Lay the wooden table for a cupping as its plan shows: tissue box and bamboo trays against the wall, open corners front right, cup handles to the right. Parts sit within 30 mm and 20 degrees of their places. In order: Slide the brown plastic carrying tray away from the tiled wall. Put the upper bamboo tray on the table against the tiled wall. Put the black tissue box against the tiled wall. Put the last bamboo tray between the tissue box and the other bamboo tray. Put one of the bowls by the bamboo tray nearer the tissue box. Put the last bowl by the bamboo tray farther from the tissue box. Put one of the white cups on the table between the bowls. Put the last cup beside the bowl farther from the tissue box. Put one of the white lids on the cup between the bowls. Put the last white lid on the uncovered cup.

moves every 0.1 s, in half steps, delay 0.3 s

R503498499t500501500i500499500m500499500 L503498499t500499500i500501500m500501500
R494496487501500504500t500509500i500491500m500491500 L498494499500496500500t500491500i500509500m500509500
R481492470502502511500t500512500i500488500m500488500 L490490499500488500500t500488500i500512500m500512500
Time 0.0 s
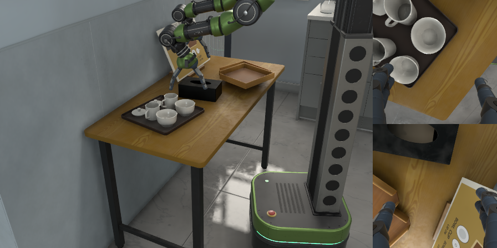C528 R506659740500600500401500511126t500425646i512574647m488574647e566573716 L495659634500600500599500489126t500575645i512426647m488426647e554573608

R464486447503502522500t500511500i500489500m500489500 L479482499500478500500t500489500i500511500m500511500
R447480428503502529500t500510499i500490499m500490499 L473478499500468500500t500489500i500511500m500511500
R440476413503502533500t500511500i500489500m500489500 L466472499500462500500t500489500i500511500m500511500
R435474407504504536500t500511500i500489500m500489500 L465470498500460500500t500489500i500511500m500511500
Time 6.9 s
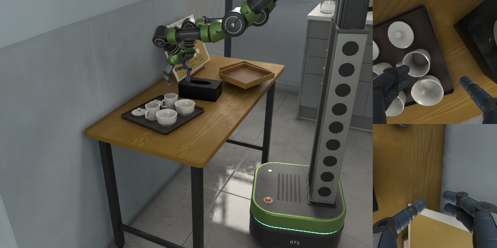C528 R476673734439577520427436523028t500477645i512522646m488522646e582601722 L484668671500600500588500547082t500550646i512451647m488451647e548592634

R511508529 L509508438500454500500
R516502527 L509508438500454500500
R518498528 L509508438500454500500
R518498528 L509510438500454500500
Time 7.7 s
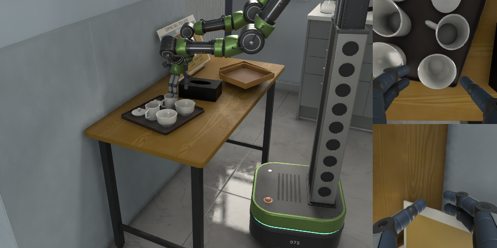C528 R477678743439577519427436523028t500477645i512522646m488522646e581600726 L487672649500600500549500587082t500550646i512451647m488451647e563605619

R519498530 L509508438500454500500
R517498525 L509508439500454500500
R512498519m500499501 L509508439500454500500
L509508439500454500500
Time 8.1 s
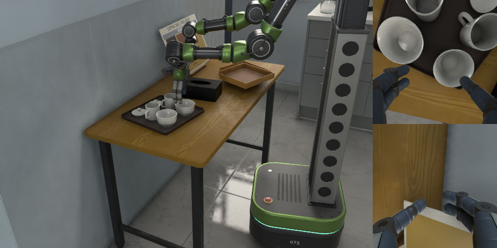C528 R480678748439577520427436523028t500477645i512522646m488522646e584602727 L488673638500600500522500598082t500550646i512451647m488451647e570609614

R503500499 L509508438500454500500
R499498491 L508508441499456502500
R500494483 L509508450497462501500
R506486477 L508504460497470501500
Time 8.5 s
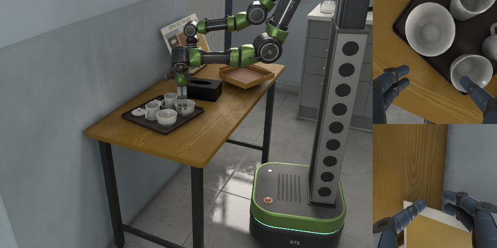C528 R481678750439577520427436523028t500477645i512522646m488522647e585603728 L489675627500600501493499600082t500550646i512451647m488451647e576612611

R525472471m500500499 L504502476500482500500
R540458470 L501500490500492500500
R546456472
R542462477
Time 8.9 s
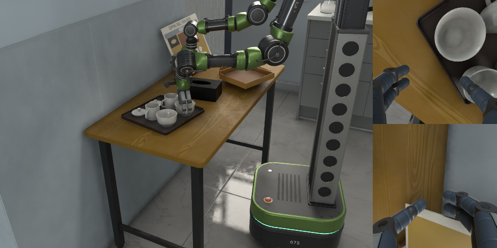C528 R482676747439577520427436523027t500477645i512522646m488521647e587604726 L490676619500600500473500596082t500550646i512451647m488451647e581613609

R528476487 L504498501
hold
hold
hold
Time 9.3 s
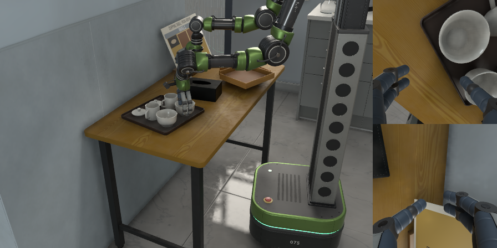C528 R489670742439577520427436523027t500477645i512522646m488521646e596609724 L490676619500600500472500596082t500550646i512451647m488451647e581613609

hold
hold
L502498501
R502498501
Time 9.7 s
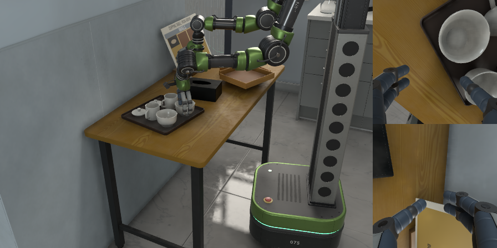C528 R489669742439577520427436523027t500477645i512522646m488521646e596609724 L490676619500600500472500596082t500550646i512451647m488451647e581613609

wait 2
R509498505498490499500 L501526503
R520498509499480497500 L501554503
R531500513499468497500 L501580503
R540500514499462496500 L500588500
R543500517499458496500 L502582501
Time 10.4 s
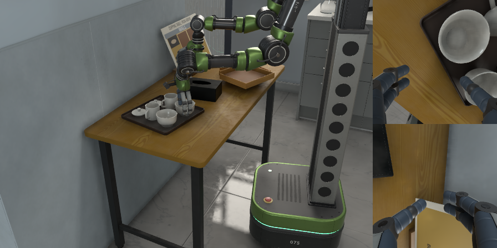C528 R490669742439577517426436521027t500477645i512522646m488521646e597610724 L490679619500600500472500596082t500550646i512451647m488451647e580613609

R545500518499456496500 L504564499
R545500518499456496500 L513536494
R543500515501454496500 L524516487
R543500515502454494500 L536504483
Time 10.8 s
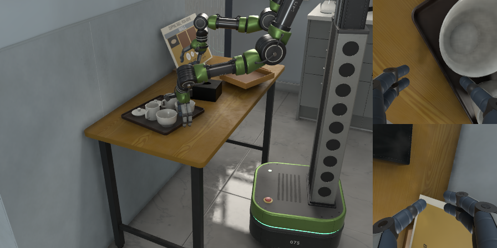C528 R496669745438579502421438503027t500477645i512522646m488521646e602611726 L489694619501600500472500596082t500550646i512451647m488451647e576612609

R543500517502456494500 L541498481
R543500517502456494500 L542498479
R543500517501456496500 L542498477
R541500515501454496500 L542498477
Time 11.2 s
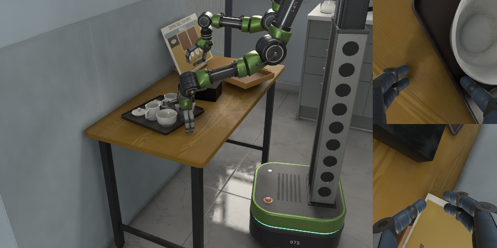C528 R504670747442580485422440480027t500477645i512522646m488521646e606613728 L493697617500600500472500596083t500551646i512451647m488451647e581613608

R541500515503456497500 L544500477t500497500
R541500515504456495500 L542500479
R543500517504456495500 L544500477
R541498517503454497500 L542498477t500496500
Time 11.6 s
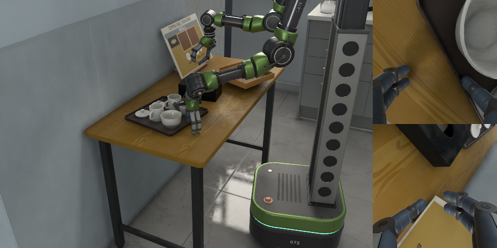C528 R512670750451582471429443459027t500477645i512522646m488521646e608613729 L500697613500600500472500596084t500552646i512451647m488451647e588615608

R541500515503454497500 L542498479
R541500515503456497500 L542498479t500496500
R541500515505456498500 L542498479
R541500515505456498500 L542500477t500497500
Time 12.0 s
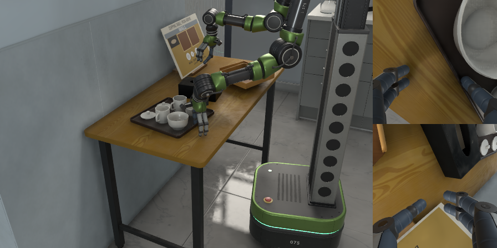C528 R519670752462584460442445440027t500477645i512522646m488521646e610613730 L508697609500600500472500596083t500551646i512451647m488451647e595616609

R542500513505454498500 L542498477
R542500513505454498500 L542498479
R541498515505456498500 L542498479
R540500514504456499500 L542500479
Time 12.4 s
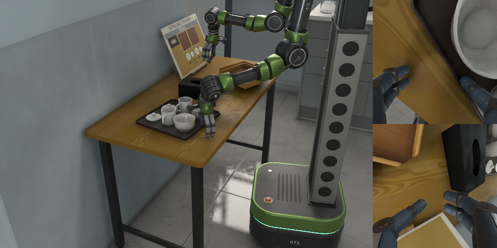C528 R527671755476585454460448424027t500477645i512522646m488521646e612614730 L515697605500600500472500596082t500550646i512451647m488451647e601617609

R540500514504456499500 L542498477
R542500513504454499500 L542500479
R542500513506456500500 L542498479
R542500513506456500500 L542498479
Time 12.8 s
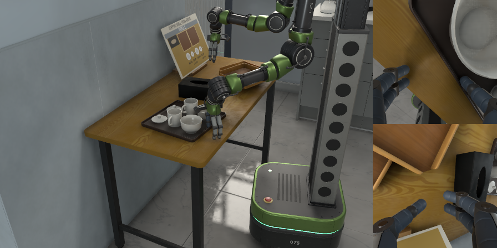C528 R534671757490587451483450415027t500477645i512522646m488521646e614614730 L522697601500600500472500596082t500550645i512451647m488451647e606617611

R542500513506456500500 L542498477
R542500513504454499500 L542500477
R542500513504454501500 L542500479
R540500512504456501500 L542498479
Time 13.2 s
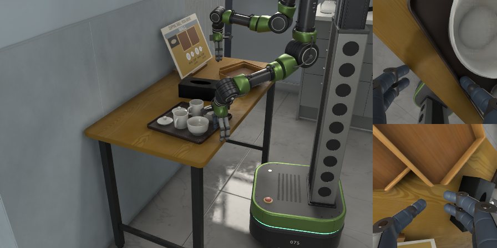C528 R542671760504589454507454412027t500477645i512522646m488521646e617615728 L529697597500600500472500596082t500550645i512451647m488451647e611617613

R543500511506456502500 L542498479
R541500510506456502500 L542500477
R540500512506456502500 L540500478
R535500510503464503500 L539500480
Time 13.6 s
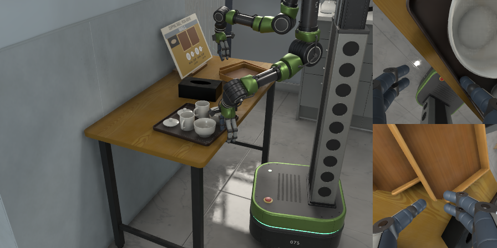C528 R549671762516590459532456416027t500477645i512522646m488521646e621616727 L536697594500600500472500596082t500550645i512451647m488451647e615617615

R529500508501472503500 L534498482t500498500
R518500504502482501500 L526498486
hold
R503498499500498500500 L503496499
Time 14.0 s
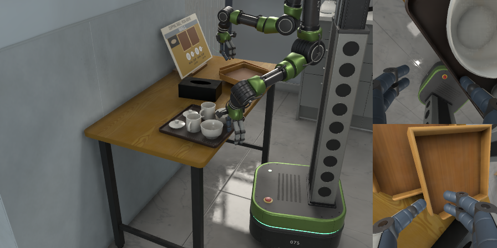C528 R556671764524591466552459426027t500477645i512522646m488521646e626617724 L543697590500600500472500596082t500550645i512451647m488451647e618617618

L492490504t500499500
L492474504
L495460502
L501450498t500501500
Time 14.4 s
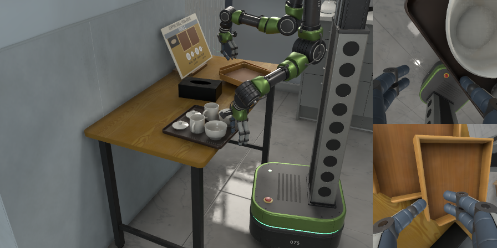C528 R557671765526591468557459428027t500477645i512522646m488521646e626617724 L545697589500600500472500596081t500549645i512451647m488451647e618617618

L506444494t500496500i500503500m500503500
L519428481t500488500i500511500m500511500
L533416472
L552426467t500495500i500510500m500510500
